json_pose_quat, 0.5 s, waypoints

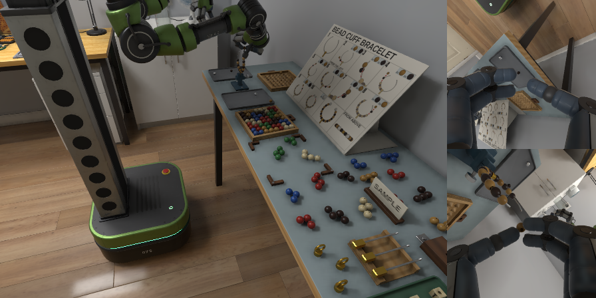R 542 -7 977, -5 84 -53, -81 27 51, 3, tips 0 -11 129, 12 10 131, -12 8 131. L 474 343 961, 0 -50 -87, 71 61 -35, 13, tips 0 15 130, 12 -15 131, -12 -14 131. Base. Camera 190 -990 1308, 20 75 -63, 97 -26 0
{"right": {"position": [0.542, -0.007, 0.977], "rotation": [0.200, -0.414, 0.772, 0.439], "gripper": 0.003, "thumb": [0.000, -0.011, 0.129], "index": [0.012, 0.010, 0.131], "middle": [-0.012, 0.008, 0.131]}, "left": {"position": [0.474, 0.343, 0.961], "rotation": [0.098, 0.370, 0.892, -0.239], "gripper": 0.013, "thumb": [0.000, 0.015, 0.130], "index": [0.012, -0.015, 0.131], "middle": [-0.012, -0.014, 0.131]}, "base": [0.000, 0.000, 0.000]}

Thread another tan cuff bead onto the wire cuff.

{"right": {"position": [0.540, 0.023, 0.961], "rotation": [0.204, -0.413, 0.770, 0.443], "gripper": 0.002, "thumb": [0.000, -0.010, 0.129], "index": [0.012, 0.009, 0.131]}, "left": {"gripper": 0.012}}
